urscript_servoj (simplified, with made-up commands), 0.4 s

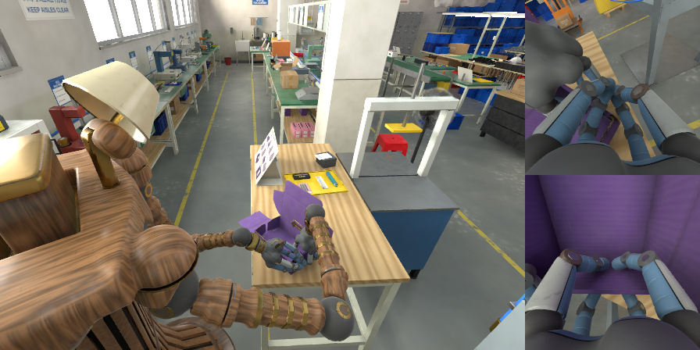R joints 37 68 -88 98 70 -94 98, 680 -118 35, 0 2 -100, 78 -62 -1, 13, tips 0 -21 173, 17 -5 172, -3 11 173, -14 0 170. L joints 52 19 -98 126 6 -60 134, 592 -155 89, 65 -61 -46, -44 -79 42, 0, tips 0 11 179, 18 12 182, 13 1 173, -10 -1 180. Torso joints 283. Base. Camera 65 -664 1019, 46 70 -54, 83 -55 0
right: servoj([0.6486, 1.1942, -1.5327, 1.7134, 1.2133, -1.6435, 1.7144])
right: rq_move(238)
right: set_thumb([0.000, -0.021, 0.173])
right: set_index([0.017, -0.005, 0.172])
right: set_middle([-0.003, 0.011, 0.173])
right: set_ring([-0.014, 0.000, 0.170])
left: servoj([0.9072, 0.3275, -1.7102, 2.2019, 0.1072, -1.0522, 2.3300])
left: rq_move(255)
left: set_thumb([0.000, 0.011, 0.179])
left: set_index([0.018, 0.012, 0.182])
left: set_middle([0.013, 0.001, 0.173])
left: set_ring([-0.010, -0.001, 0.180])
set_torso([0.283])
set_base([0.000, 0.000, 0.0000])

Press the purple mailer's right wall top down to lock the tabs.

right: servoj([0.6496, 1.1953, -1.5298, 1.7131, 1.2180, -1.6448, 1.7103])
right: rq_move(223)
right: set_thumb([0.000, -0.030, 0.174])
right: set_index([0.025, -0.003, 0.174])
right: set_middle([-0.002, 0.020, 0.174])
right: set_ring([-0.021, 0.000, 0.172])
left: servoj([0.9273, 0.3255, -1.7270, 2.1786, 0.1246, -1.0180, 2.3352])
left: set_thumb([0.000, 0.008, 0.177])
left: set_index([0.006, 0.004, 0.177])
left: set_middle([-0.002, -0.007, 0.175])
left: set_ring([-0.003, 0.000, 0.177])
set_torso([0.282])
set_base([0.000, 0.000, -0.0003])
